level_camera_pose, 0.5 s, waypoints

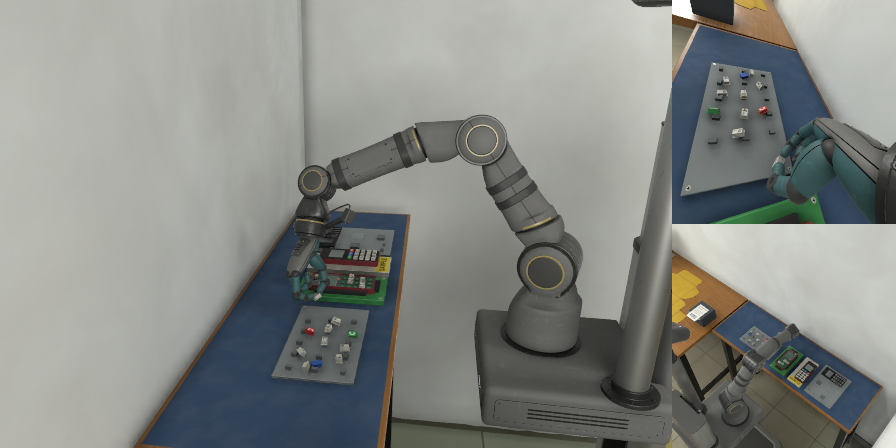R -40 507 971, 36 93 -7, -74 24 -62, 4, tips 15 26 91, 15 49 92, 6 36 58. Base. Camera 538, 0 35 94, 100 0 0
R490627493536593493426524438004t500500500i500500500m500500500 B500500500

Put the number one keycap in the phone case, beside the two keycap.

R496624500532586461413543524000t500502499i500498499m500500501
